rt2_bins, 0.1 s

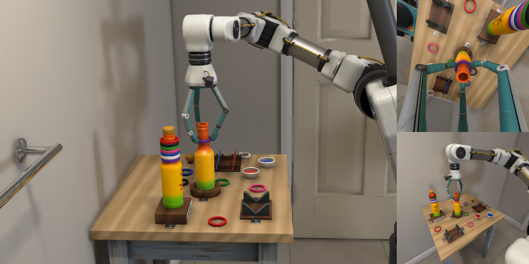R 587 -4 165, 0 0 -100, 100 -8 0, 41, tips 0 -25 199, 24 14 199, -24 14 199. Camera 337 1419 636, 17 -94 -30, -98 -17 -5

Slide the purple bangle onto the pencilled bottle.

0 128 128 125 128 128 128 218 128 128 128 128 128 128 128 128 128
